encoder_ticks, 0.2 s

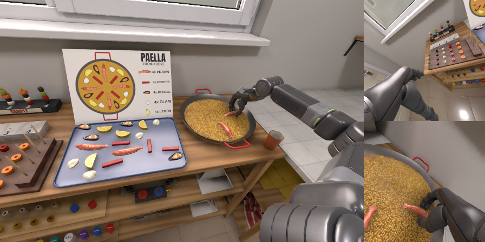R joints 128 97 -119 80 81 -53 9, 429 -679 46, 0 0 -100, 92 -39 0, 26, tips 16 26 124, 23 67 125, 7 67 126, -10 40 62, -22 40 56. L joints 75 76 -27 112 80 -97 28, 443 398 241, 0 0 -100, -100 0 0, 96, tips 15 12 123, 21 -106 124, 4 -106 125, -13 -107 122, -28 -104 102. Torso joints 190. Base. Head -39 34. Camera 138 -57 482, 56 -52 -65, -62 -78 10
3504,3146,698,2959,2974,1444,2149,26,16,26,124,23,67,125,7,67,126,-10,40,62,-22,40,56,2907,2915,1737,3325,2960,940,2370,96,15,12,123,21,-106,124,4,-106,125,-13,-107,122,-28,-104,102,190,0,0,2048,1606,2430

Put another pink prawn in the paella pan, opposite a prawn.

3517,3146,739,2972,2961,1390,2156,26,16,27,124,23,67,125,7,68,126,-10,40,64,-22,40,59,2907,2915,1737,3325,2960,940,2370,96,15,12,123,21,-106,124,4,-106,125,-13,-107,122,-28,-104,102,190,0,0,2048,1608,2430
